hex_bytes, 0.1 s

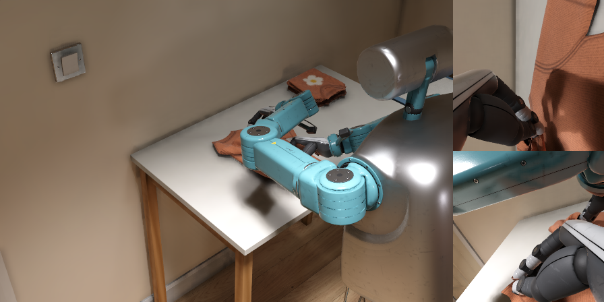R 159 1015 1271, -70 40 -59, -65 0 76, 0, tips 15 38 125, 21 50 125, 5 49 126. L 77 1060 1467, -61 77 -18, 29 0 -96, 0, tips 12 -47 123, 21 -43 123, 5 -53 127. Base. Camera 1097, 0 60 80, 100 0 0

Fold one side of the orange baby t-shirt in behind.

7CE7F680480B7E77FDFFF800800800800800800800800800800800800800800800FFF800800800800800800800800800800800800
